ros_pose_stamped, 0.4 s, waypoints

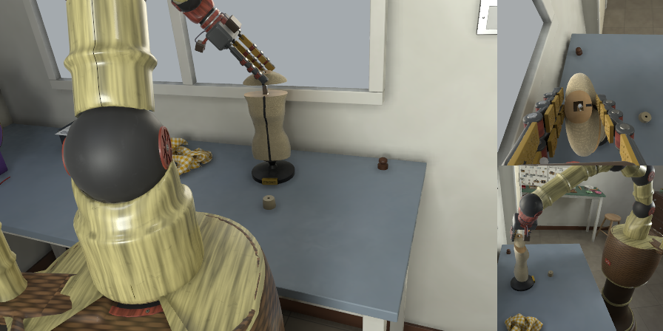R 755 -70 320, 6 -62 -78, -99 5 -12, 45. Base. Camera -430 -268 692, 86 20 -48, 16 -98 -11
pose: {position: {x: 0.7553, y: -0.0697, z: 0.3204}, orientation: {x: 0.634, y: -0.699, z: 0.266, w: 0.196}}
gripper: {position: 0.0452}
base: {forward: 0.0000, left: 0.0000, turn_left: 0.000}

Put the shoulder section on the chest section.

pose: {position: {x: 0.7540, y: -0.0692, z: 0.2896}, orientation: {x: 0.635, y: -0.699, z: 0.266, w: 0.194}}
gripper: {position: 0.0209}
base: {forward: -0.0001, left: 0.0000, turn_left: 0.000}
